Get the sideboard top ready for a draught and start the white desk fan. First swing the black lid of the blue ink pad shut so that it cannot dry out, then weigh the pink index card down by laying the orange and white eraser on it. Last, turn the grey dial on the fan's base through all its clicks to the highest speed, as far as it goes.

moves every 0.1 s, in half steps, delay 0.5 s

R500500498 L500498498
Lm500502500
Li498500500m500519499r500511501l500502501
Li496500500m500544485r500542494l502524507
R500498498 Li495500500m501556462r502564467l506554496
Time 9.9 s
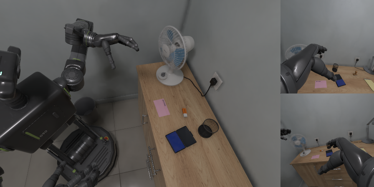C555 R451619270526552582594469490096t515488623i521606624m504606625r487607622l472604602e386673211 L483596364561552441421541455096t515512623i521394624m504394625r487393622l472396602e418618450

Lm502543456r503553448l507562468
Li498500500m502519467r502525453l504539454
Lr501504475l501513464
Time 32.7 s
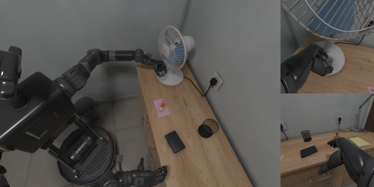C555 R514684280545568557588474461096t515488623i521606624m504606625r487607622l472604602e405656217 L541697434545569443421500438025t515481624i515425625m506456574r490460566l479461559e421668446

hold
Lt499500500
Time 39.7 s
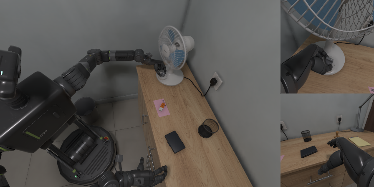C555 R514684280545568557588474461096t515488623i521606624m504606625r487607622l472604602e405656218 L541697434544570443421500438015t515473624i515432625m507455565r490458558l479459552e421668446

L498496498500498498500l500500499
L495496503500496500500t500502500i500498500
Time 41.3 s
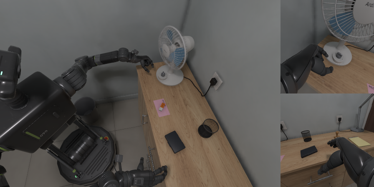C555 R514684280545568557588474461096t515488623i521606624m504606625r487607622l472604602e405656217 L515686437560569460445500416025t515481624i515426626m507456574r490459564l478461558e399678440

hold
hold
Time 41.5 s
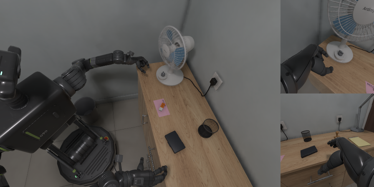C555 R514684280545568557588474461096t515488623i521606624m504606625r487607622l472604602e405656218 L509685433563569466452500412025t515481624i515426626m507456574r490459564l478461559e394681437

hold
L500498498
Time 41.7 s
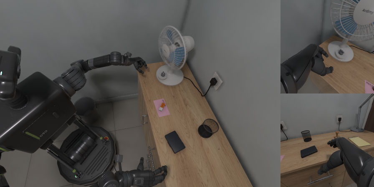C555 R514684280545568557588474461096t515488623i521606624m504606625r487607622l472604602e405656218 L506684432565569468455501411025t515481624i515426626m507456574r490459565l478461559e391682435

L501500496
hold
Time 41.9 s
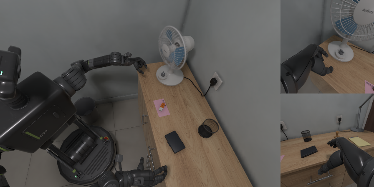C555 R514684280545568557588474461096t515488623i521606624m504606625r487607622l472604602e405656218 L506684432565569468455500411025t515481624i515426626m507456574r490460566l479461560e392683435

hold
hold
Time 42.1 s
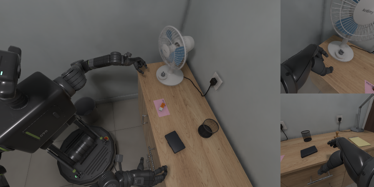C555 R514684280545568557588474461096t515488623i521606624m504606625r487607622l472604602e405656218 L506684432564569468455500411025t515481624i515426626m507456574r490460566l479461560e392683435

hold
hold
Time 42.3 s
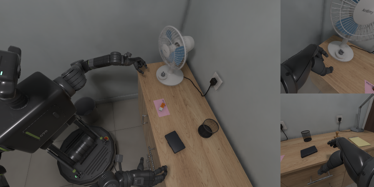C555 R514684280545568557588474461096t515488623i521606624m504606625r487607622l472604602e405656218 L506684432564569468455500411025t515481624i515426626m507456574r490460566l479461560e392683435

hold
hold
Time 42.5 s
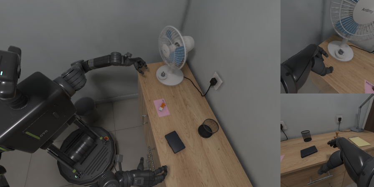C555 R514684280545568557588474461096t515488623i521606624m504606625r487607622l472604602e405656218 L506685432564569468455500411025t515481624i515426626m507456574r490460566l479461560e392683435

hold
hold
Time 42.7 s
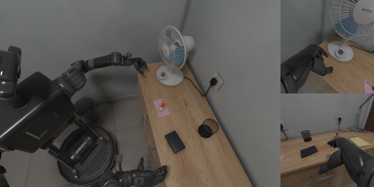C555 R514684280545568557588474461096t515488623i521606624m504606625r487607622l472604602e405656218 L506685432564569468455500411025t515481624i515426626m507456574r490460566l479461560e392683435

hold
hold
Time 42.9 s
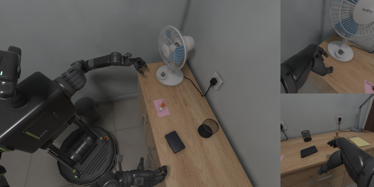C555 R514684280545568557588474461096t515488623i521606624m504606625r487607622l472604602e405656218 L506685432564569468455500411025t515481624i515426626m507456574r490460566l479461560e392683435

hold
hold
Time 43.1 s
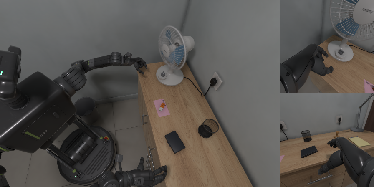C555 R514684280545568557588474461096t515488623i521606624m504606625r487607622l472604602e405656218 L506685432564569468455500411025t515481624i515426626m507456574r490460566l479461560e392683435

hold
hold
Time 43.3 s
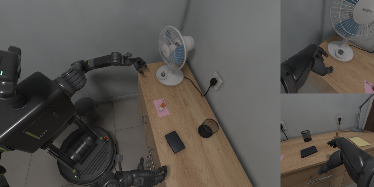C555 R514684280545568557588474461096t515488623i521606624m504606625r487607622l472604602e405656218 L506685432564569468455500411025t515481624i515426626m507456574r490460566l479461560e392683435

hold
hold
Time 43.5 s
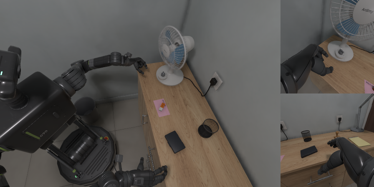C555 R514684280545568557588474461096t515488623i521606624m504606625r487607622l472604602e405656218 L506685432564569468455500411025t515481624i515426626m507456574r490460566l479461560e392683435

hold
hold
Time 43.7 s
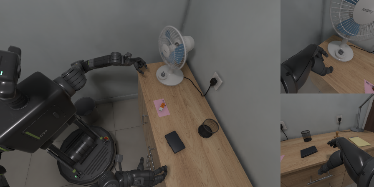C555 R514684280545568557588474461096t515488623i521606624m504606625r487607622l472604602e405656218 L506685432564569468455500411025t515481624i515426626m507456574r490460566l479461560e392683435

hold
hold
